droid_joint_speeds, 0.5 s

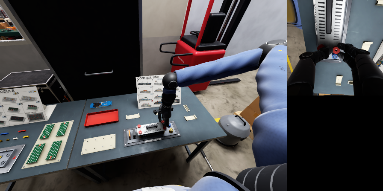R joints 98 50 -116 132 -72 -10 169, 538 -250 103, 0 0 -100, 100 0 0, 11, tips 0 -17 176, 15 16 178, -15 17 178. Torso joints 811. Base. Head -12 43. Camera 137 -24 782, 71 -14 -68, -20 -98 0

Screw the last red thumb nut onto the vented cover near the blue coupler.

[0.06, -0.01, -0.02, 0.02, 0.00, 0.04, -1.37, 0.83, 0.000, -0.022, 0.001, 0.000, 0.016, 0.001, 0.000, 0.021, 0.000, -0.002, 0.000, 0.000, 0.000, 0.00, 0.00]
